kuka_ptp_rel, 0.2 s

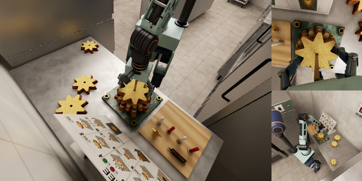R joints -36 34 -32 119 31 35 -22, 444 59 89, 1 -1 -100, 6 -100 1, 125. Torso joints 432. Base. Camera 781 153 608, -55 -14 -82, -40 91 11

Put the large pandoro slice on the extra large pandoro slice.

PTP_REL {A1 0.07, A2 0.06, A3 0.08, A4 0.01, A5 0.05, A6 -0.08, A7 -0.05}
GRIP(136.3)
